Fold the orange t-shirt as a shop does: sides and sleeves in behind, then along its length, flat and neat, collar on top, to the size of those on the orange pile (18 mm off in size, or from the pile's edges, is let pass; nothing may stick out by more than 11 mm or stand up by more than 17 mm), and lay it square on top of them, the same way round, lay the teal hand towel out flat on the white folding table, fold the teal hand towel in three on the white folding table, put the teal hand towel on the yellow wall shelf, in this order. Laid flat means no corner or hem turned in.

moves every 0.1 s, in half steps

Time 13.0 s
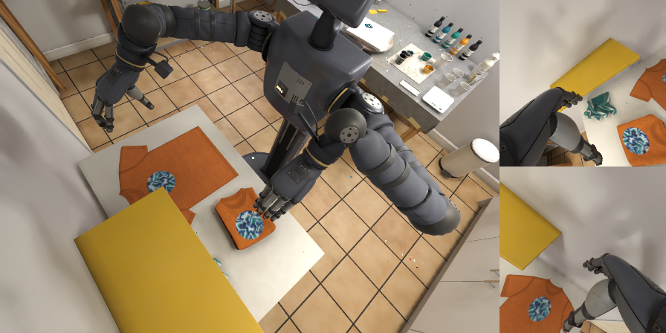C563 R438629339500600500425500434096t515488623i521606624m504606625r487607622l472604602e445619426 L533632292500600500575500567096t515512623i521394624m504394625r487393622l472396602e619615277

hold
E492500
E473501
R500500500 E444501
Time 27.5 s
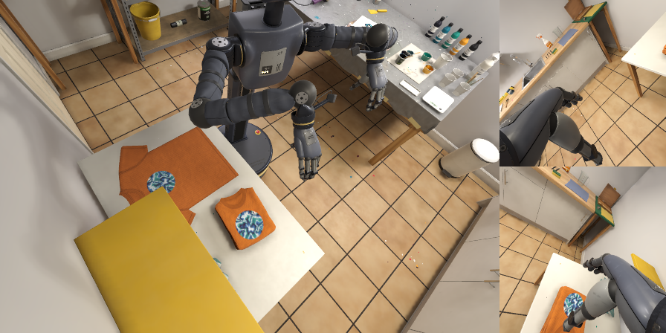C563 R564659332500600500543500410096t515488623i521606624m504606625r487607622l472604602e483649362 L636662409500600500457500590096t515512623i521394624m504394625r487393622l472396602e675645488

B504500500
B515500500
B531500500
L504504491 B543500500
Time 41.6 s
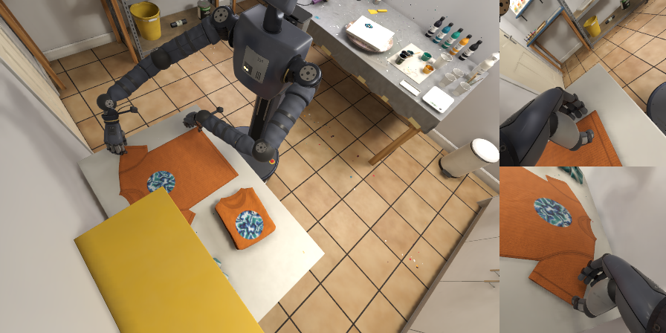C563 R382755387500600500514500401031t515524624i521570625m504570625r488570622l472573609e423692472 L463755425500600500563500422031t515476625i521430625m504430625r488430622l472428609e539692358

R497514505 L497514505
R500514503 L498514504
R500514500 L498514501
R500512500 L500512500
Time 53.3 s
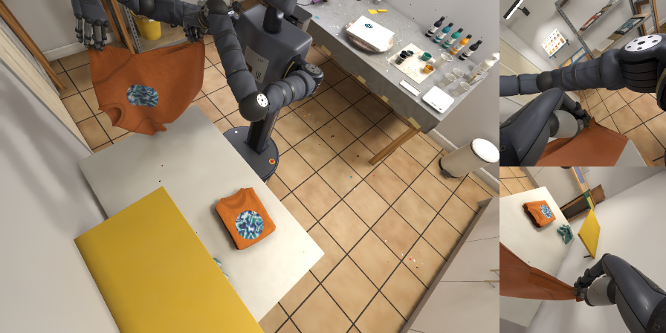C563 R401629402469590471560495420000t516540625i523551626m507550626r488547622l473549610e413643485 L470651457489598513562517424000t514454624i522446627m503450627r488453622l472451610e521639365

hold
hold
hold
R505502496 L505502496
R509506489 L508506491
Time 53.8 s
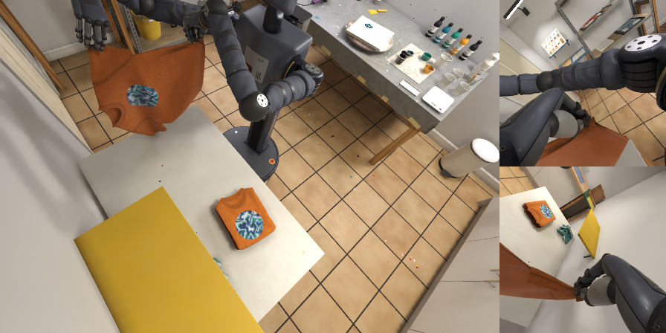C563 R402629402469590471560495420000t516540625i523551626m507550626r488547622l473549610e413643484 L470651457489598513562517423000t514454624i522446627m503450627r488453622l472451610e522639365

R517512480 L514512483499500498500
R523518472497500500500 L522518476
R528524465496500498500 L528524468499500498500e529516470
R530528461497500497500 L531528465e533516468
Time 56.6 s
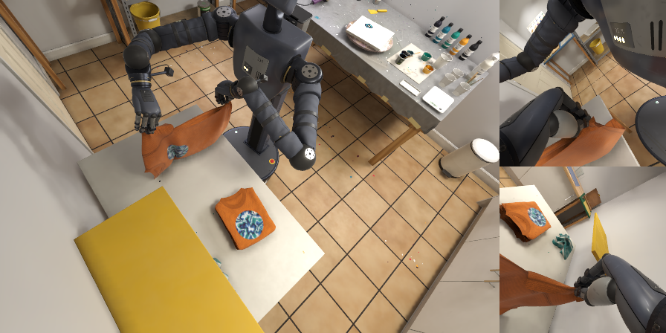C563 R436672359476589462559483421000t516540625i523551626m507550626r488547622l473549610e418667464 L501693419494600507562509422000t514454624i522446627m503450627r488453622l472451610e569671341

hold
hold
hold
hold
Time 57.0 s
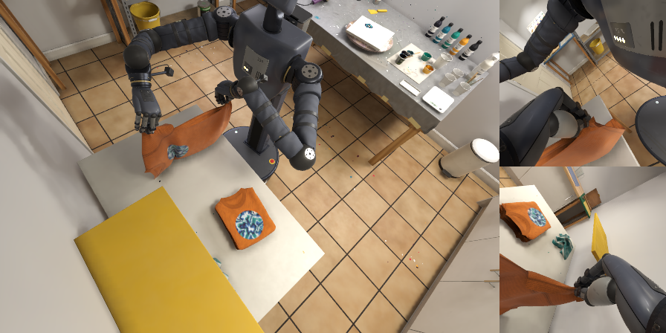C563 R436672359476589462559483421000t516540625i523551626m507550626r488547622l473549610e418667464 L501693419494600507562509422000t514454624i522446627m503450627r488453622l472451610e569671341

hold
hold
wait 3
R503502497 L503504497
R506508495 L508508493499500498500
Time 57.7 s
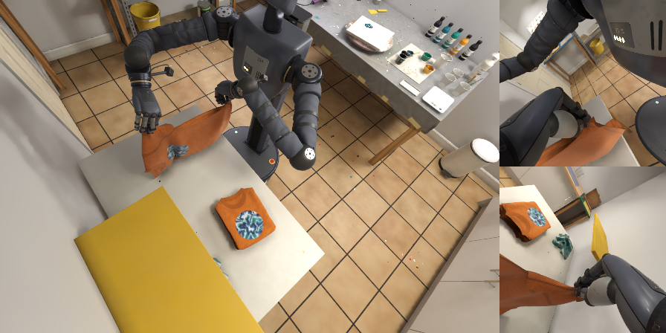C563 R437672359476589462559483421000t516540625i523551626m507550626r488547622l473549610e418667464 L501693418494600507562509422000t514454624i522446627m503450627r488453622l472451610e570671341

R511516488 L512516487e523500499
R514524483497500500500 L517524483499500498500
R517530480 L520528480499500498500
R520534477499500498500 L523532478497500497500
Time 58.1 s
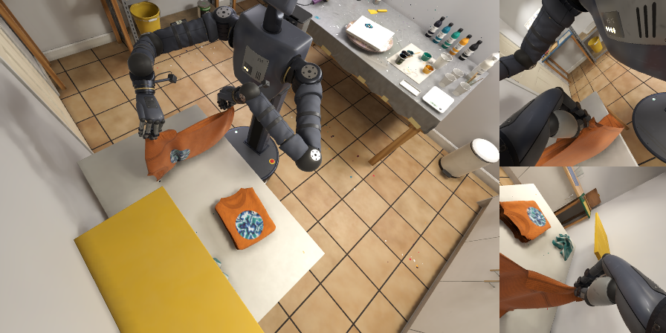C563 R439677355476589461559482421000t516540625i523551626m507550626r488547622l473549610e419670462 L504698415495600506563507422000t514454623i522446627m503450627r488453622l472451610e576672340

R522534476497500497500 L522534476
R522534476 L522534476497500497500
R520534475496500498500e509512487 L522532476496500498500
R520534475 L522532476496500498500
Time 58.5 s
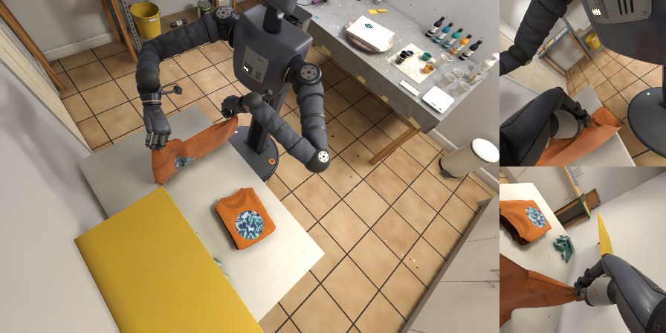C563 R443684351477589460559480421000t516540625i523551626m507550626r488547622l473549610e422674459 L509704410497600504563505422000t514454623i522446627m503450627r488453622l472451610e586675341

R520534477 L523532478497500497500
R520534477499500498500 L523532478497500497500
R522534476496500498500 L522532476497500497500
R520534475496500498500 L522532476496500498500
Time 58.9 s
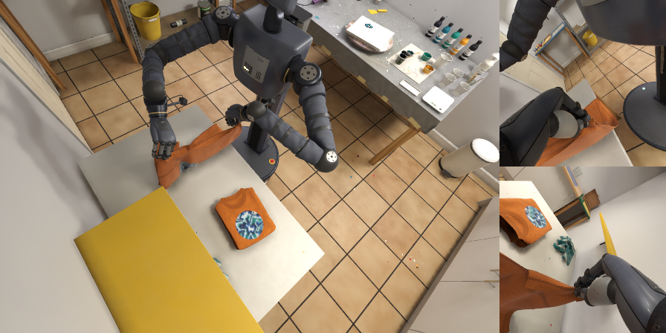C563 R448692344478588458558478422000t516540625i523551626m507550626r488547622l473549610e424677456 L514712404499600502563502422000t514454623i522446627m503450627r488453622l472451610e595676343

R522534476497500497500 L520532477496500498500
R522532476497500497500 L520530477496500495500
R522534476497498497500 L521530479496500495500
R519534476497498497500 L521530479495500497500m502514492
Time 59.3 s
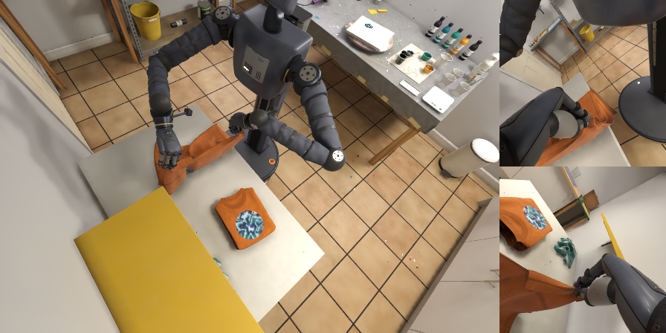C563 R453699340480588457558475422000t516540625i523551626m507550626r488547622l473549610e428682452 L518718400501600499563498422000t514454623i522446627m503450627r488453622l472451610e602677345

R522534476496500495500 L520530477493500495500
R522532476496500495500 L519530479493500495500
R520532475499500496500 L519530479493500495500
R522534476499500496500 L519530479493500495500
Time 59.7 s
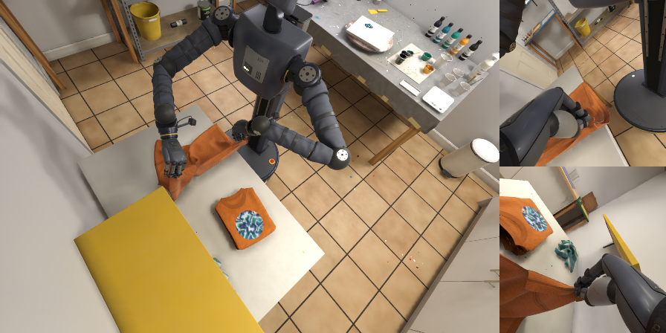C563 R457706334483588455557472423000t516540625i523551626m507550626r488547622l473549610e433686448 L523725395504600494563493422000t514454623i521446627m502450627r488453622l472451610e607677347

R522534476496498495500 L520528480496500495500
R522532476 L520528480496500495500
R522532476497500497500 L520530480493500495500
R522532476496500495500 L519528479493500495500
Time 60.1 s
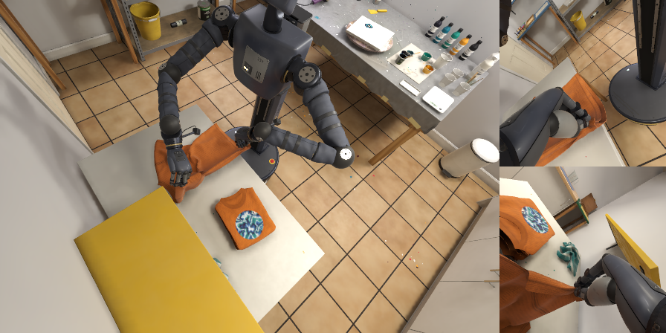C563 R462714328486587454557469424000t516540625i523551626m507550626r488547622l473549610e438689444 L528733389508599490562487423000t514454623i521446627m502450627r488453622l472451610e611677348

R519530479 L516526481495500497500
R516524481499500496500 L514522485496500495500
R512516487 L511514491497500497500
R506510492499500498500 L506508495
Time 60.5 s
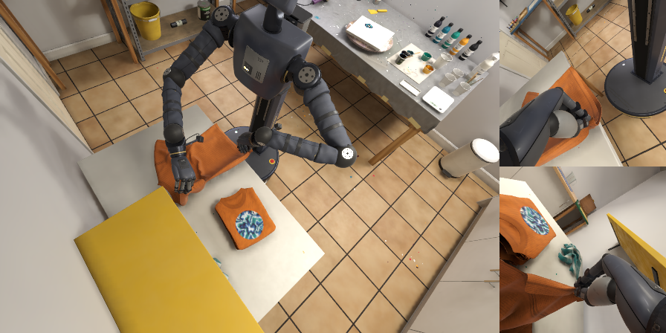C563 R466720323488587453556466424000t516540625i523551626m507550626r488547622l473549610e442692441 L531737386511599487562483423000t513454623i521447627m502450627r488453622l472451610e613677349

R503504497 L503504497
hold
hold
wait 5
R502504499 L502504499
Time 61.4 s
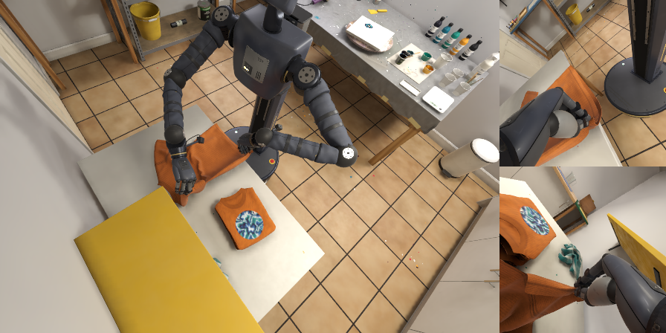C563 R467720323489587452556466425000t516540625i523551626m507550626r488547622l473549610e443692441 L531738385511599487562483423000t513454623i521447627m502450627r488453622l472451610e614677350

R503508497502502499500 L505510496501500502500
R506514495503504500500 L509520489503498503500
R509518495503506500500 L514526485505498506500
R509522495504508499500 L515530487508500506500
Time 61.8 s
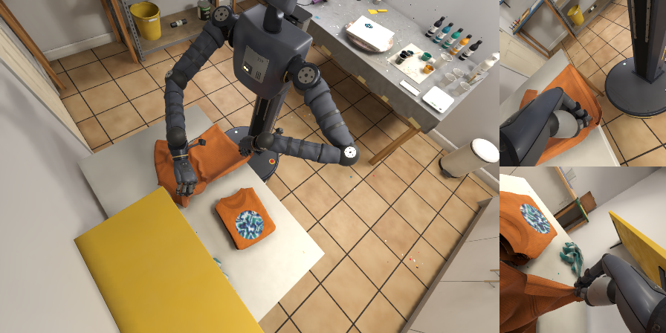C563 R467723322487588454554467422000t516540625i523551626m507550626r488547622l473549610e444693440 L533742383508599489563486423000t513454623i521447627m502450627r488453622l472451610e617676351

R506522498506510498500 L514528488508498506500
R500520503507510496500 L506522495507498505500
R494518508507508496500 L500514500504500505500
R486514515507508496500 L497510505503500503500
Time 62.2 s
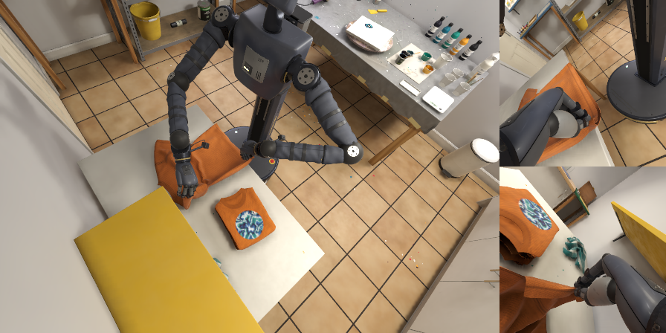C563 R468728323486590460548470417000t516540625i523551626m507550626r488547622l473549610e446694439 L534747382505600494564493423000t513453623i521447626m502450627r488453622l472451610e620676353

R478512524509508495500 L497508505503498503500
R472510529509508495500 L494506508503498503500
R469510532509508495500e474500522 L492504509504500502500
R469510535510508494500 L492506512504500502500
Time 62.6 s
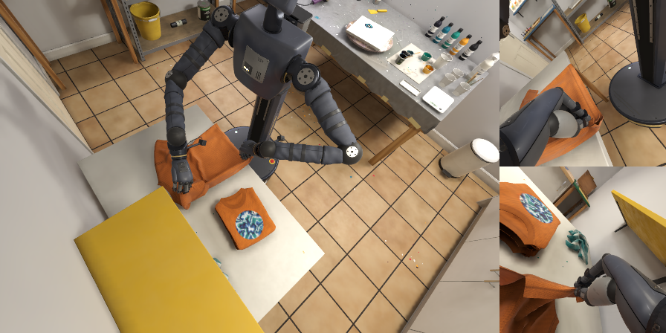C563 R463730328487593465542474413000t516540625i523551626m507550626r488547622l473549610e442695443 L533748383503600496565495424000t513453623i521447626m502450627r488453622l472451610e620678353

R468512536510510494500 L492506512504498505500
R469514535509510495500 L491504511504498505500
R471514530509508495500 L492504509503500503500e492500497
R475514527508506493500 L492506509501500502500
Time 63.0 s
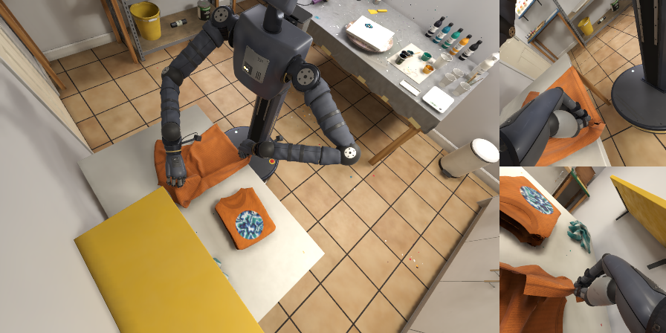C563 R456734337490596474534479408000t516540625i523551626m507550626r488547622l473549610e438696449 L531749386500600499565499424000t513453623i521447626m502450627r488453622l472451610e619679353

R478518524508506493500 L491508508501500502500
R480522523508508493500 L492510509
R480524520508508493500 L492508509
R481526521509506495500 L491508511
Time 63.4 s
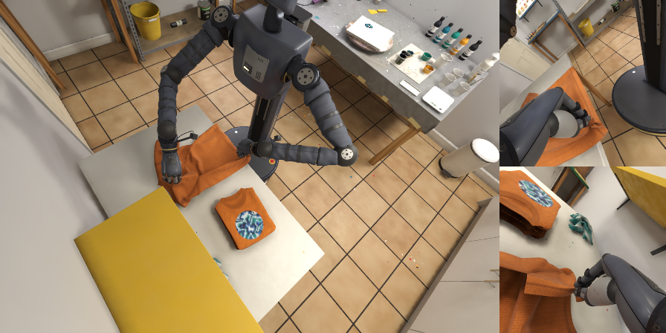C563 R451738342493598480528482406000t516540625i523551626m507550626r488547622l473549610e436698453 L529751388500600500565500424000t513453623i521447626m502450627r488453622l472451610e617680352

R480528520509506495500 L491508511501498502500
R480530520508506493500 L492510509
R483530520508506493500 L494510511
R484532519506506495500 L492510512
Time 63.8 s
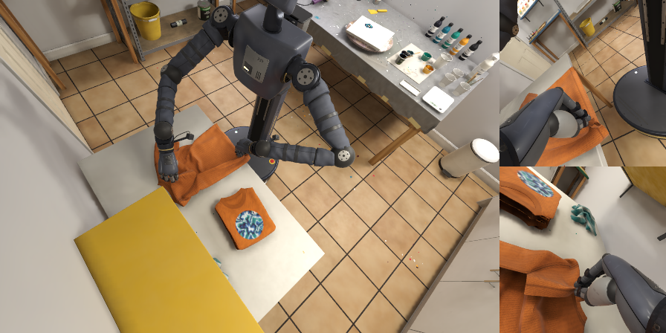C563 R448744346497599485524487404000t516540625i523551626m507550626r488547622l473549610e436700455 L527753390499600501566501425000t513453623i521447626m502450627r488453622l472451610e615683352

R485534516506506495500 L491510511
R486532515506506495500 L492508509
R489528512506504495500 L494506508501500502500
R492520509505504496500 L495504507
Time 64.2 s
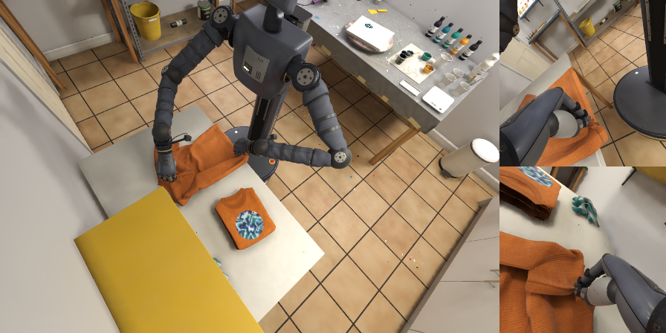C563 R445752350501600491519491402000t516540625i523551626m507550626r488547622l473549610e436702457 L526755392499600501566502425000t513453623i521447626m502450627r488453622l472451610e613685352

R495510504 L497504505
R497504503
L500500500
hold
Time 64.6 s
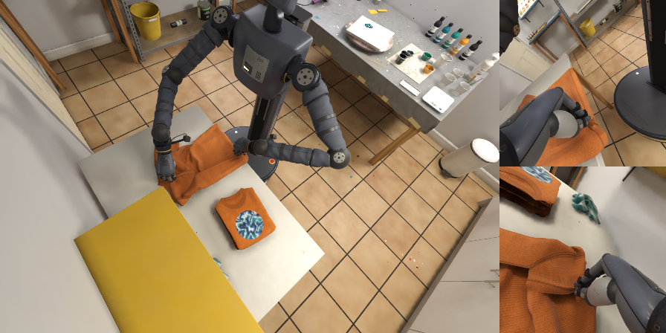C563 R444753350501600491518491402000t516540625i523551626m507550626r488547622l473549610e436702457 L525756393499600501566502425000t513453623i521447626m502450627r488453622l472451610e612686352

hold
hold
R500502500t503535481i496480490m498491494r500503500l499502500
R500504500t501513493i498497497m498503498r499511501l496512501
R498506501t499489499i499515500m498515500r499520500l498519501
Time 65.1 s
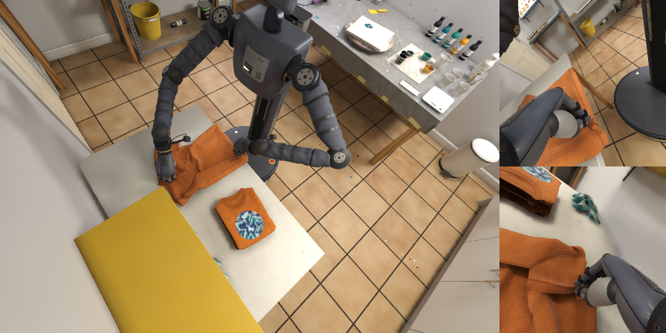C563 R444754350501600491518491402000t516541624i522553626m504551625r487551622l471553610e436702457 L525756393499600501566502425000t513453623i521447626m502450627r488453622l472451610e612685352

R498508504503500500500t499480500i499519499m500517500r500520500l500520500
R497510505t500477501i499519499m500516500l502513499
R497510505t500488501i499509500m500510500r501507499l502507499
R498508507t500497500i500502500m500505500
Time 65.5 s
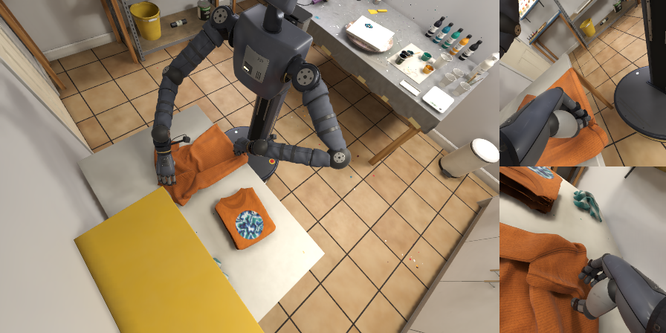C563 R443756352501600493518493402037t515520624i521573625m504572625r488571622l472574610e437703457 L525756393499600501566502425000t513453623i521447626m502450627r488453622l472451610e612685352

R497504508t500501500
R497500508501500502500i500499500
R498500510
R498500510
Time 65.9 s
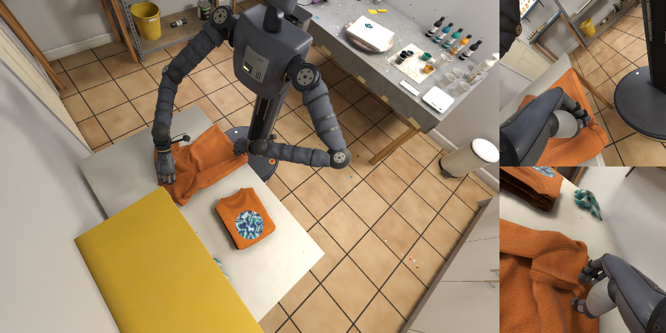C563 R443756353501600493518493402036t515521624i521572625m504572625r488572621l472574610e436703459 L525756393499600501566502425000t513453623i521447626m502450627r488453622l472451610e612685352

R498500510
R497498508
hold
hold
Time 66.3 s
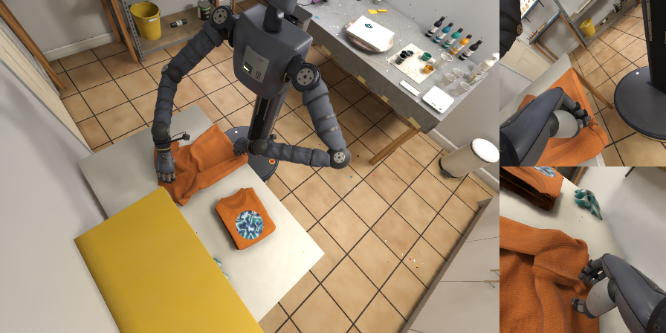C563 R442756355501600493518493402036t515521624i521572625m504572625r488572621l472574610e435703461 L525756393499600501566502425000t513453623i521447626m502450627r488453622l472451610e612685352

hold
R500494500
R498488501502500499500
R497478500
R497468500503500500500
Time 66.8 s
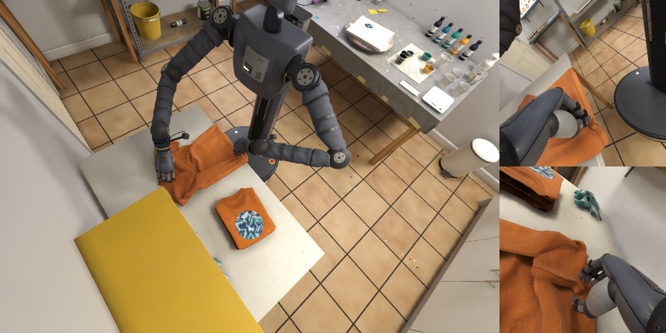C563 R442754355501600494518494402036t515521624i521572625m504572625r488572621l472574610e434702461 L525756393499600501566502425000t513453623i521447626m502450627r488453622l472451610e612685352

R495464497503498500500
R491466492504494502500
R484466485504492502500
R480470480506490500500
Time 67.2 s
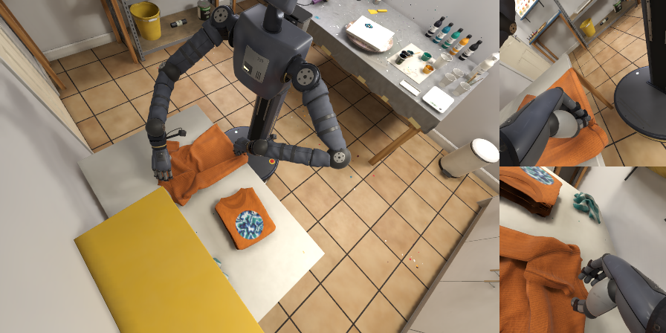C563 R440746353500600497521497402036t515521624i521572625m504572625r488572621l472574610e433698457 L525756393499600501566502425000t513453623i521447626m502450627r488453622l472451610e612685352

R478474477506490500500
R479480476504490502500
R483488480
R490494488501496502500
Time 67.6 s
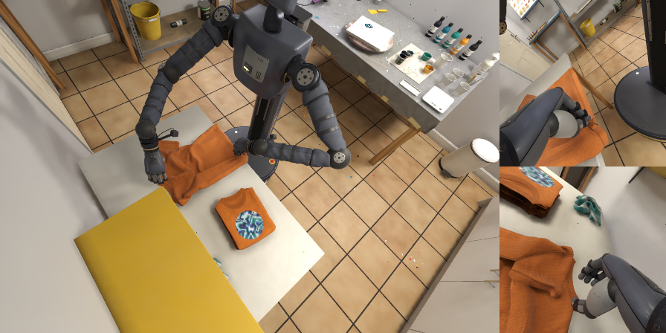C563 R436742349500600500528500404036t515521624i521572625m504572625r488572621l472574610e435693450 L525756393499600501566502425000t513453623i521447626m502450627r488453622l472451610e612685352

R493496495
hold
hold
hold
R500504500500498500500
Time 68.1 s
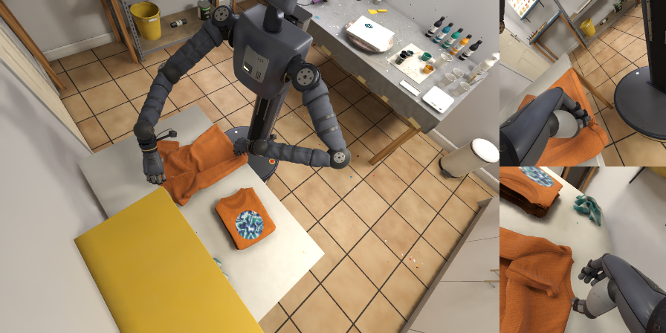C563 R435741348499600500529500404036t515521624i521572625m504572625r488572621l472574610e435692449 L525756393499600501566502425000t513453623i521447626m502450627r488453622l472451610e612685352

R500510497498494501500
R502516496495490504500
R500522494495486507500
R502528493494482508500
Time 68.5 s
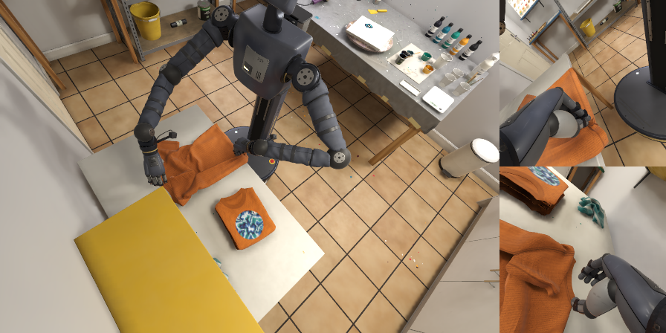C563 R435745347497600498536499407036t515521624i521572625m504572625r488572621l472574610e437693448 L525756393499600501566502425000t513453623i521447626m502450627r488453622l472451610e612685352

R503530492492480509500
R502532496494478511500
R500532497494478511500
R502534499495486507500
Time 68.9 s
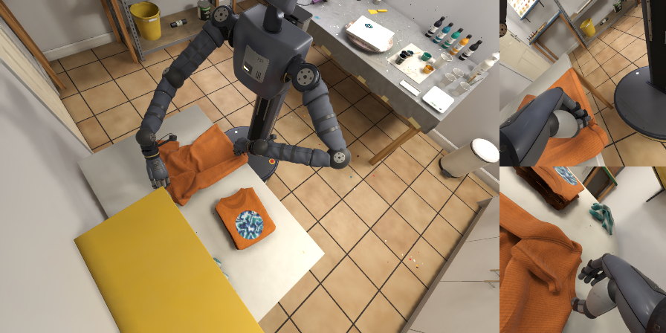C563 R435752345490599492551498414036t515521624i521572625m504572625r488572621l472574610e440695446 L525756393499600501566502425000t513453623i521447626m502450627r488453622l472451610e612685352

R500534500
R500530500
R500524500
R500518500
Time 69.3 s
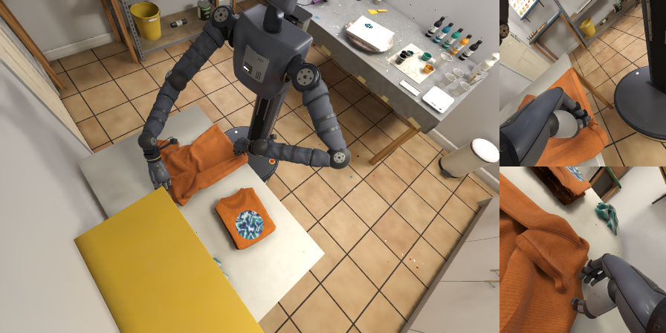C563 R435758345489599491552498415036t515521624i521572625m504572625r488572621l472574610e443697444 L525756393499600501566502425000t513453623i521447626m502450627r488453622l472451610e612685352

R500512500
hold
hold
hold
R497504500
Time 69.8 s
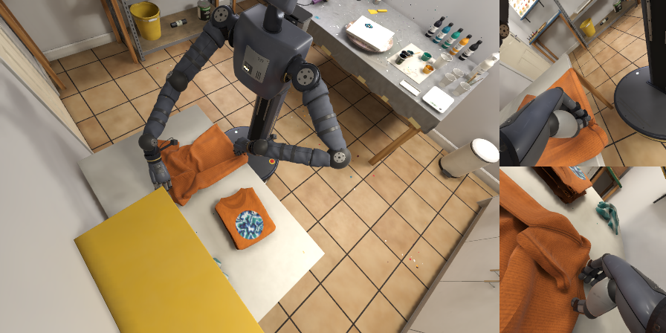C563 R435759345489599491552498415036t515521624i521572625m504572625r488572621l472574610e444697444 L525756393499600501566502425000t513453623i521447626m502450627r488453622l472451610e612685352

R496504498
R493504495t500501500
R488504492
R484504490
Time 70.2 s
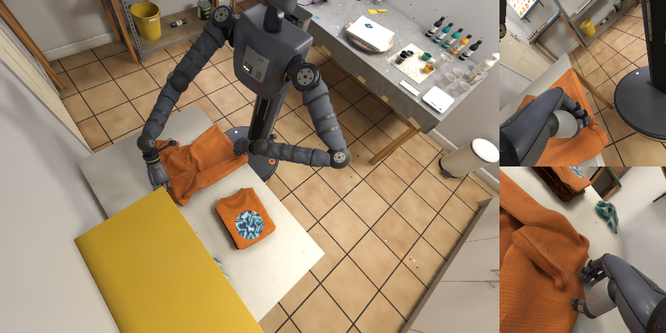C563 R433759344489599491552498415036t515522624i521572625m504572625r488572621l472574610e445696441 L525756393499600501566502425000t513453623i521447626m502450627r488453622l472451610e612685352

R484504490
R482504489500498500500
R482504489
R487504491
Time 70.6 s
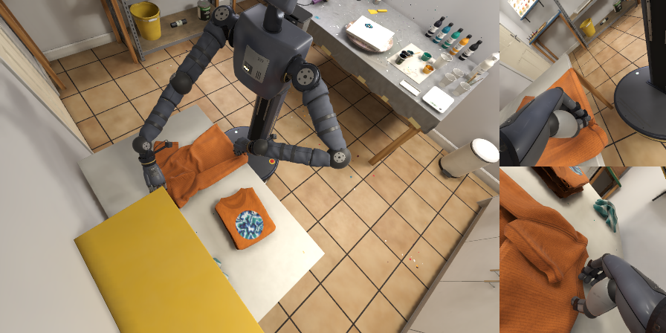C563 R430759341489599491553498415035t516523624i521572625m504572625r488572621l472574610e450690434 L525756393499600501566502425000t513453623i521447626m502450627r488453622l472451610e612685352

R492504497t499499501e533464461
Re519480479
hold
Rt499498500
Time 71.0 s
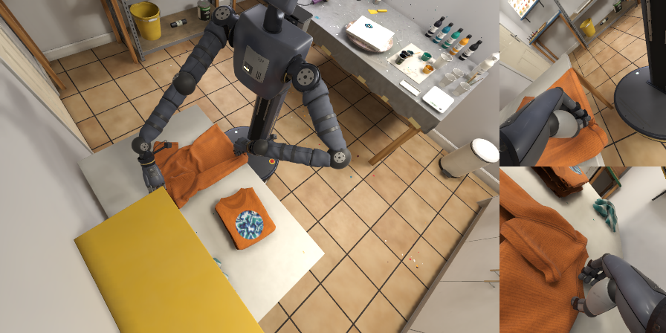C563 R429759341489599491553498415035t516523625i521572625m504572625r488572621l472574610e455684428 L525756393499600501566502425000t513453623i521447626m502450627r488453622l472451610e612686352

hold
hold
R497504500498502501500e477524520
R497504500497502503500t498498500e462540541
R498504504494502505500e457542548
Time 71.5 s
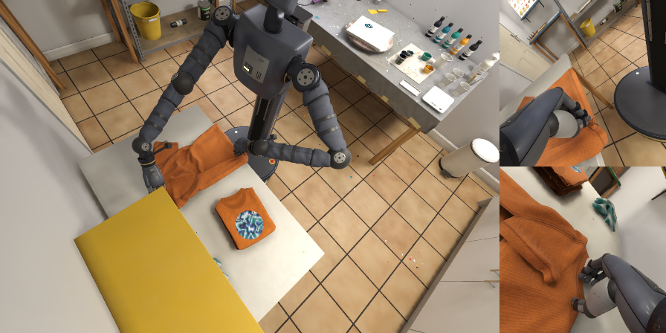C563 R429759341488599490552498415036t515521624i521572625m504572625r488572621l472574610e451688432 L525756393499600501566502425000t513453623i521447626m502450627r488453622l472451610e612686352

R498504504492502509500e461538547
R500504503492502512500t499498500
R503504500492502512500t500498500
R500504500489504512500
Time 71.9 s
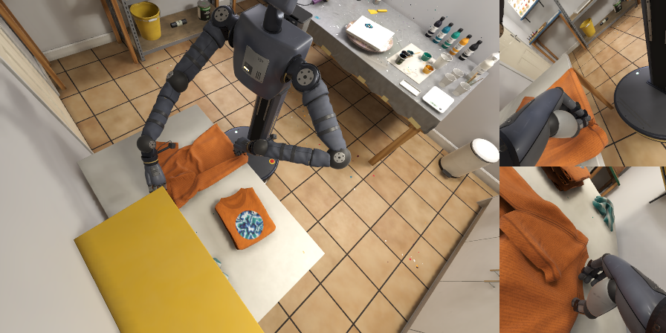C563 R429759341480597486551498414036t514521624i521572625m504572625r488572621l472574610e445695441 L525756393499600501566502425000t513453623i521447626m502450627r488453622l472451610e612686352

R497504500488504513500
R497504500491504513500
R496504498492502512500t501500500
R493504495494502511500
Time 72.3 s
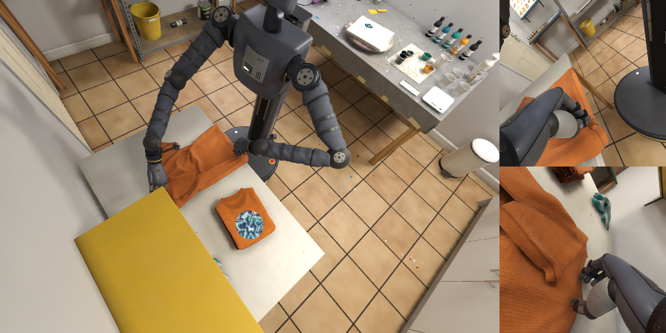C563 R428759340470593479549496413037t514520624i521572625m504572625r488572621l472574610e442698446 L525756393499600501566502425000t513453623i521447626m502450627r488453622l472451610e612686352

R489504494494504511500
R484504490492504509500t500501500
R480504489492502509500
R480504489495502510500
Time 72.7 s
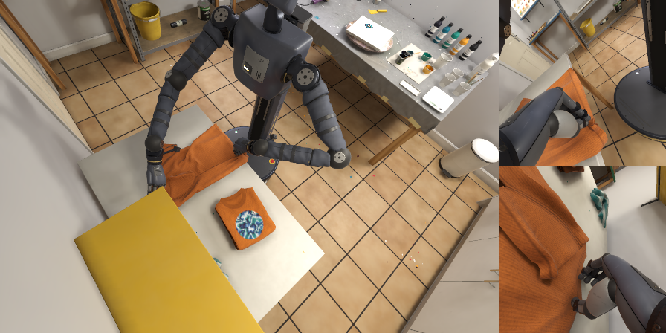C563 R425759338463589475548495412036t515521624i521572625m504572625r488572621l472574610e442698446 L525756393499600501566502425000t513453623i521447626m502450627r488453622l472451610e612686352

R481504490495504510500t500500501
R485504492t500500501
R489504496498500504500
hold
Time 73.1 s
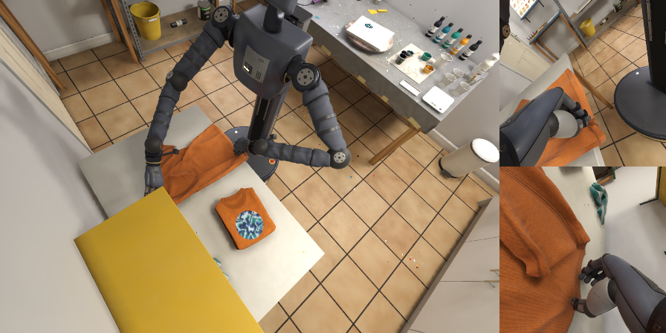C563 R422759336458587473547495412036t515522625i521572625m504572625r488572621l472574610e443698444 L525756393499600501566502425000t513453623i521447626m502450627r488453622l472451610e612686352

hold
hold
R497504500i501501500
Rt501499499
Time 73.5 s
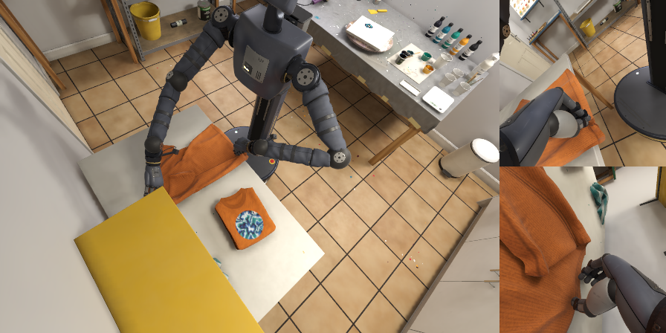C563 R422759336457586473547495412035t515522625i521572625m504572625r488572621l472574610e443698444 L525756393499600501566502425000t513453623i521447626m502450627r488453622l472451610e612686352

Lt506470482i498523489m503511493r500498500l500499500
L498502501t504489493i499509496m501499497r499490501l499493501
L498504501t502514501i500490499m499486499r499477502l498480501
L498506501t502523502i500483499m498483500r499475501l500480500
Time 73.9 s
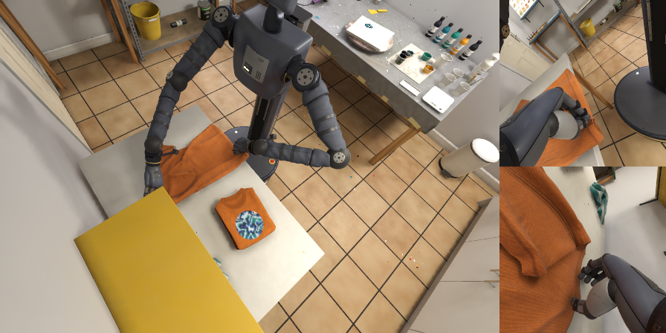C563 R422759336458586473547495412036t515521624i522572625m504572625r488572621l472574610e443698444 L525756393499600501566502425000t514452621i522445626m504445625r487442623l471442611e612686352

Rt500502500i499500500r500495500l500495500 L497508503t502531503i499481499m500487500r501485499l501484499
Rt500507500i499497500m500498500 L495508504t500517501i500489500m500490500r501495498l502492499
Rt500511498i499495499m500497499 L495506504t500506501l501496499
Ri500494499m500497499r500498500l500498500 L495504504
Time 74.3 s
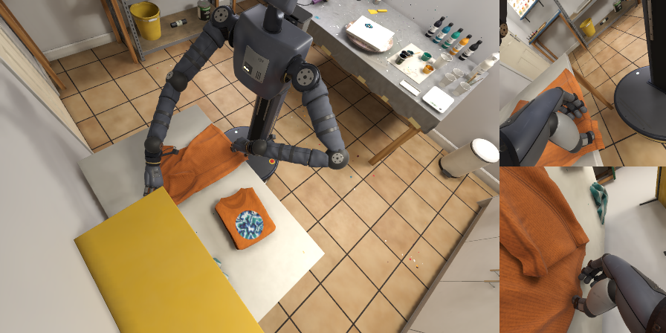C563 R422759336458586473547495412031t515525624i521571625m504571625r488568621l472570610e443698444 L524757394499600501566502425035t515479624i521427625m504430626r487427622l472427610e611687352

Rt500504500m500497500r500497500l500497500 L494502505t500499500
Rt500498501i500499501m500499501 L494500505
Rr500497500l500497500 L492500507
Ri500499500m500499500r500497500l500497500 L492500507
